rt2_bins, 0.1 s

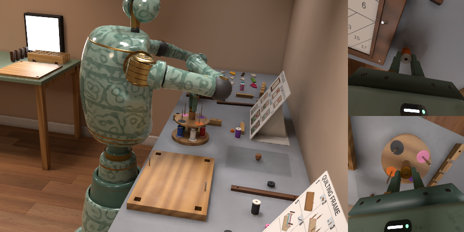R 352 22 158, 0 -1 -100, -14 99 -1, 29. L 530 541 46, -1 0 -100, -17 -99 0, 25. Base. Camera -117 -1552 778, 22 90 -38, 98 -21 6

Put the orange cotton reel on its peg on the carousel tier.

0 128 128 128 128 127 88 202 128 128 128 128 128 128 203 128 128 128
